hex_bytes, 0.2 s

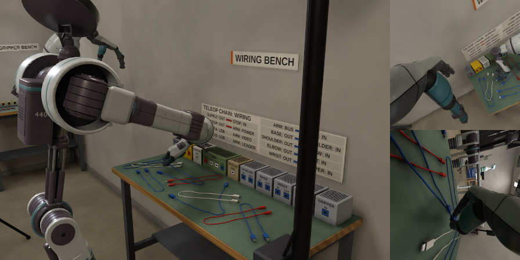R -163 688 1819, -55 72 43, -63 -1 -77, 2, tips 22 42 153, 24 74 154, 9 55 80. L -455 177 1924, 0 100 0, -80 0 -60, 119, tips 21 14 152, 30 -130 154, 6 -130 154. Base. Camera 739, 0 27 96, 100 2 0

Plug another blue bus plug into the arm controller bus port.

7F57F27F3800800800FFF800800800800800800800800800800800800800800800000800800800800800800800800800800800800
